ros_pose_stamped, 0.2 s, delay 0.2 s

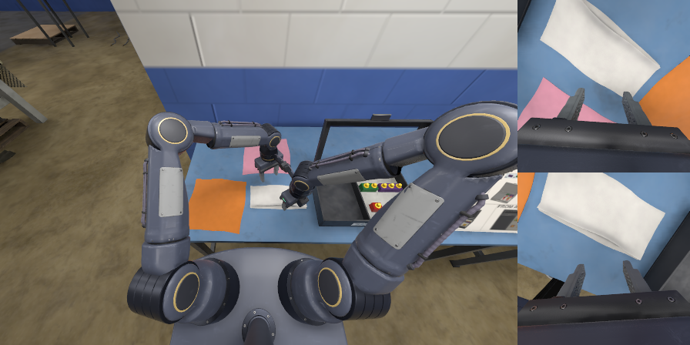R 348 -132 108, 8 3 -100, 51 -86 2, 60. L 483 -47 107, -6 -5 -100, -52 86 -1, 60. Base. Head 0 54. Camera 46 -1 743, 58 0 -81, 0 -100 0
right_pose: {position: {x: 0.3483, y: -0.1318, z: 0.1077}, orientation: {x: -0.963, y: -0.266, z: -0.045, w: 0.004}}
right_gripper: {position: 0.0602}
left_pose: {position: {x: 0.4830, y: -0.0471, z: 0.1070}, orientation: {x: 0.268, y: -0.962, z: 0.018, w: 0.038}}
left_gripper: {position: 0.0602}
base: {forward: 0.0000, left: 0.0000, turn_left: 0.000}
head: {pan: 0.000, tilt: 0.949}

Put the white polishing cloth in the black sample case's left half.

right_pose: {position: {x: 0.3544, y: -0.1101, z: 0.0971}, orientation: {x: -0.990, y: -0.129, z: -0.052, w: 0.008}}
left_pose: {position: {x: 0.4883, y: -0.0690, z: 0.0964}, orientation: {x: 0.132, y: -0.990, z: 0.003, w: 0.052}}
base: {forward: 0.0000, left: 0.0002, turn_left: 0.000}
head: {pan: -0.002, tilt: 0.948}
